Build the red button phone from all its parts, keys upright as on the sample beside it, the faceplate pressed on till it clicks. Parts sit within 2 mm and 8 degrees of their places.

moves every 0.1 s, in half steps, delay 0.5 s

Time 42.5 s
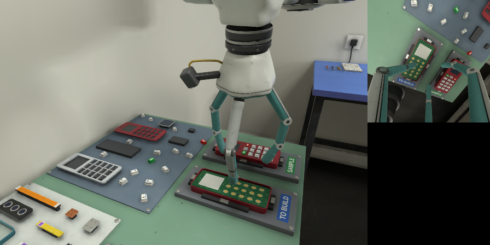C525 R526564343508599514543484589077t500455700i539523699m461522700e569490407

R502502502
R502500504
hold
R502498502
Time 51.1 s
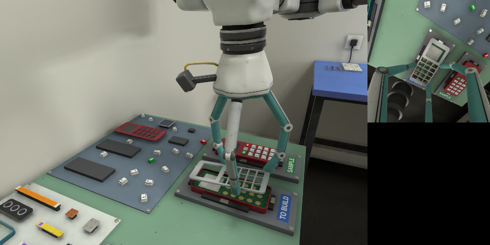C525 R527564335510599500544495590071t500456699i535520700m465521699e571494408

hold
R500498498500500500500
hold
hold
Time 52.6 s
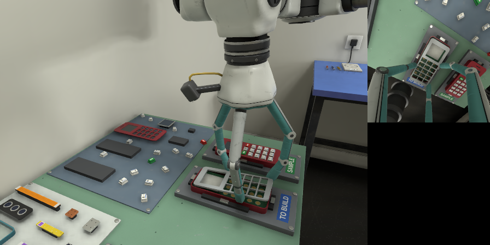C525 R528568335511599500544495590071t500456699i535520700m465521699e571496408

Rt500499500i501500500m499500500
Rt500499500m499501500
Rt500498500i502500500m498501500
Rt500498500i503501500m498501500
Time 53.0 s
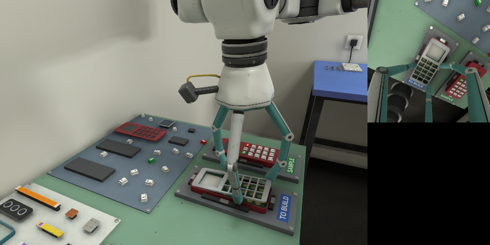C525 R527568335511599500544495590072t500456699i535521700m464521699e570496407

Rt500497500i503501500m498501500
Rt500499500m498501500
Ri502501500m497501500
Ri502501500
Ri502501500m498501500
hold
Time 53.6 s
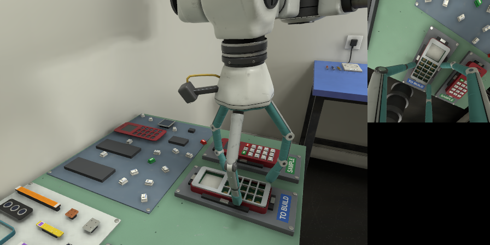C525 R527568335510599500544495590079t500452699i539522700m461523699e570496407

Ri501501500
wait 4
R498500498
hold
hold
hold
R500498496
hold
hold
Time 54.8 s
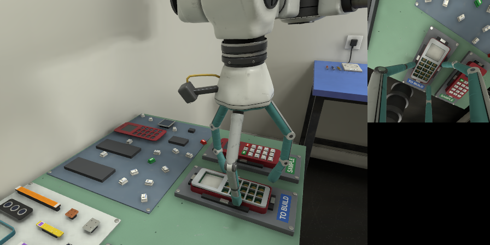C525 R527568335511599500544495590082t500452699i541524700m459524699e570496407

R500492498
R498486498t500503500i498499500m502499500
R492474504502500502500t500504500i495497500m505497500
R483468515504500502500t500502500i498499500m502499500
R460464540510500504500
R439466563516500503500
R429480573520500505500
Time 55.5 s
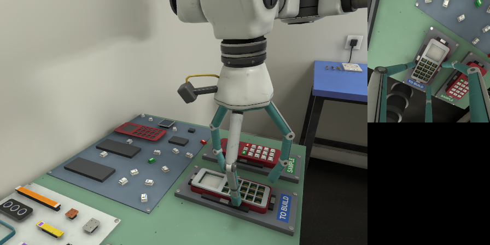C525 R527567335510599500544495590081t500453699i541524700m459524699e570496407

R435496567520498505500
R454510548
R471518529
R487520513506500502500
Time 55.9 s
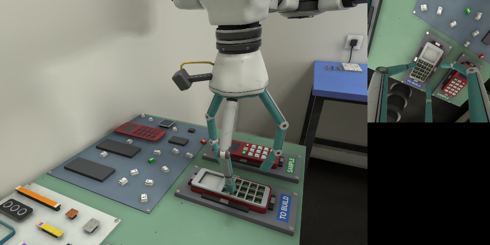C525 R522562340509599504544492589076t500455699i538522700m462522699e570491407

R494518504
R498514498
R500510498
R502506498500500500500
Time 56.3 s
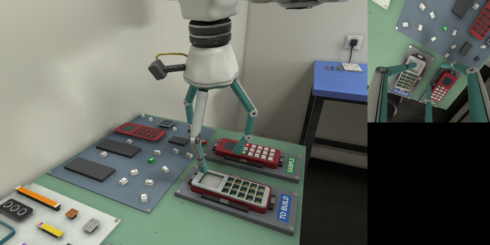C525 R514563350507599513544486589076t500455699i538522700m461522699e568488406

hold
R504500500
hold
hold
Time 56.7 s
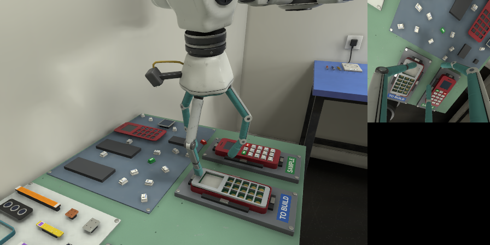C525 R513565351507599514544484588076t500455699i538522700m461522699e568489406

R502496498
R502490498
R502486498
R500486498
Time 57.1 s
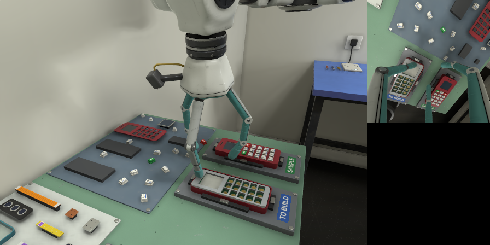C525 R513566351507599514544485589076t500455699i538522700m461522699e568489406

hold
hold
hold
hold
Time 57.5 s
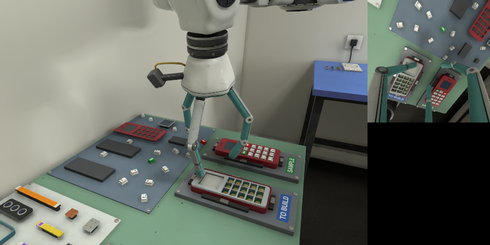C525 R514565351507599514544485589076t500455699i538522700m461522699e568489406

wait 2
R500492496
R502486496
R512478491
R525474485
R543486474
R555504467
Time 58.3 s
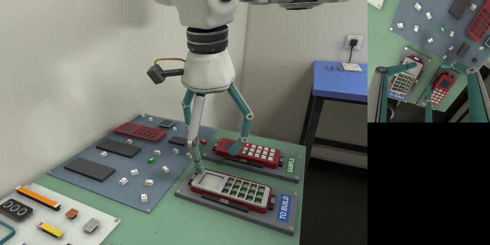C525 R514564351507599514544485588076t500455699i538522700m461522699e568488406

R549518470
R533526478
R516522489
R506520494
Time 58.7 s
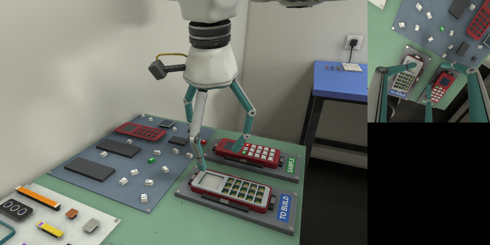C525 R516561350507599514544485588076t500455699i538522700m461522699e569487407

R502514496
R502510498
hold
R502502500
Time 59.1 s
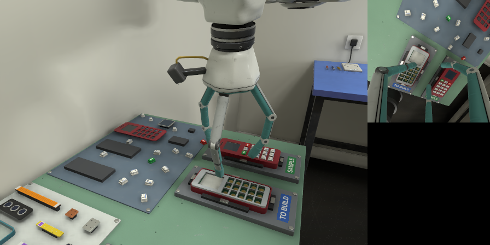C525 R522564346506599514544484589076t500455699i538522700m461522699e570489408

R502502502
R502502502
hold
R502500502
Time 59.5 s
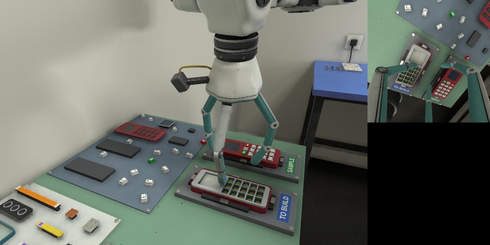C525 R523566346507599514544485589076t500455699i538522700m461522699e570490408

R502494500
R500488500
R500486498
hold
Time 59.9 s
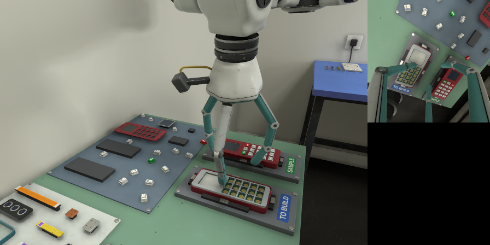C525 R523566346506599513544485589076t500455699i538522700m461522699e571490408

hold
hold
hold
hold
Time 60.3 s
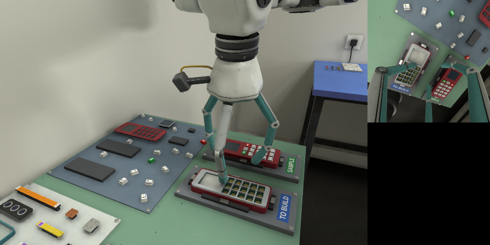C525 R523565347507599514544485589076t500455699i538522700m461522699e571490408

hold
R500494498
R500488498
R500490496
R498494494
R498502494
R498508494
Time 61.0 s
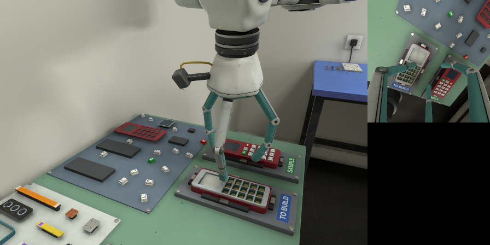C525 R523564347507599514544484588076t500455699i538522700m461522699e570489408

R498512496
R500514496
R500512496
R500510498
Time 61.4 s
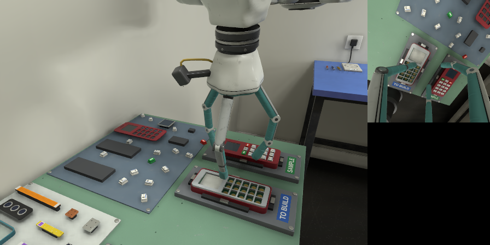C525 R523563346507599514544484589076t500455699i538522700m461522699e570489408

hold
R502502500
R502502502
hold
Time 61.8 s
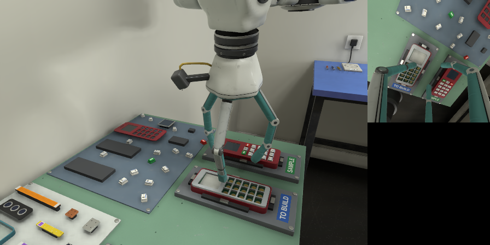C525 R523565346507599514544485588076t500455699i538522700m461522699e570490408

R502500502
hold
R502494500
R500488500
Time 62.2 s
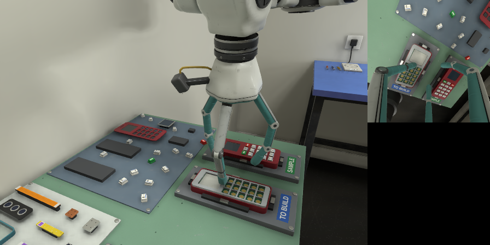C525 R523566346507599514544485589076t500455699i538522700m461522699e570490408

R500486500
hold
hold
hold
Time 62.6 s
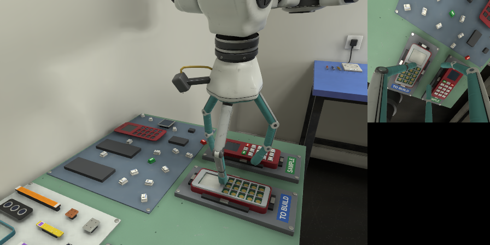C525 R523566346507599513544485589076t500455699i538522700m461522699e571490408

hold
hold
hold
R500494496
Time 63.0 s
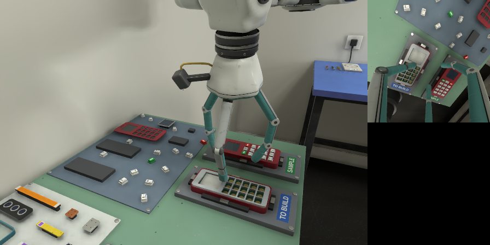C525 R523565347507599514544485589076t500455699i538522700m461522699e571489408

R500490496t500503500i498498498m502499499
R494486490t500508485i493496483m507496484
R483490481502500500500t500512473i489494470m511494472
R464508464504500498500t500509479i494496484m507496483
R450528450506500498500t500504499i497498500m503498499
R449544448508500496500t500501496i500500495m500500495
R458550456t500501497i499499496m501499497
